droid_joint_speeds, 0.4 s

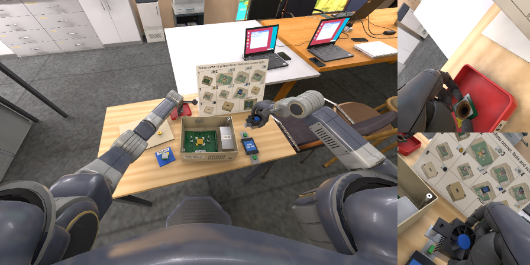R joints 77 68 -87 106 60 -63 15, 487 -291 173, 0 0 -100, 97 25 0, 33, tips 16 14 124, 16 79 125, 6 46 63, -10 43 56, -22 42 50. L joints 1 54 -47 34 14 -49 31, 698 103 13, -1 10 -99, -100 2 1, 21, tips 17 -22 107, 17 -70 108, 6 -45 64, -10 -42 57, -22 -41 52. Torso joints 585. Base. Head -2 57. Camera 104 -4 672, 54 -2 -84, -3 -100 0

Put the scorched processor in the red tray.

[0.00, 0.00, 0.00, 0.00, 0.00, 0.00, 0.00, 0.81, 0.000, 0.000, 0.000, 0.000, 0.000, 0.000, 0.000, 0.000, 0.000, 0.000, 0.000, 0.000, 0.000, 0.000, 0.000, -0.04, 0.00, 0.00, -0.09, -0.01, 0.08, 0.01, 0.94, 0.000, 0.000, 0.000, 0.000, 0.000, 0.000, 0.000, 0.000, 0.000, 0.000, 0.000, 0.000, 0.000, 0.000, 0.000, 0.000, 0.000, 0.000, 0.000, 0.00, 0.00]
